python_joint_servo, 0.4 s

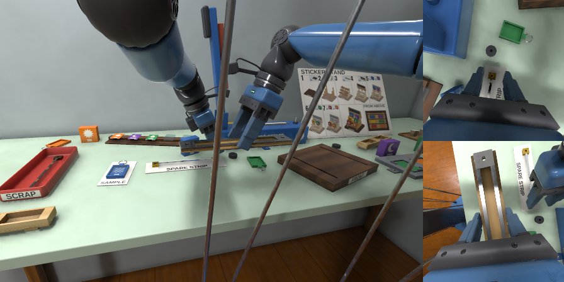R joints -24 -14 107 23 -82 113, 321 -13 124, 0 42 -91, 100 0 0, 53. L joints -17 9 70 25 -73 100, 455 5 52, -1 -42 -91, -100 1 1, 45. Torso joints 845. Base. Camera -110 169 299, 90 -24 -37, -25 -97 3
right.servo_j([-0.423, -0.251, 1.868, 0.400, -1.440, 1.974])
right.gripper.move(0.053)
left.servo_j([-0.302, 0.151, 1.213, 0.435, -1.267, 1.751])
left.gripper.move(0.045)
torso.move(0.845)
base.move(0.000, 0.000, 0.000)

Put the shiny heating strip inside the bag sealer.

right.servo_j([-0.422, -0.251, 1.869, 0.400, -1.440, 1.973])
right.gripper.move(0.044)
left.servo_j([-0.302, 0.156, 1.180, 0.441, -1.233, 1.735])
left.gripper.move(0.039)
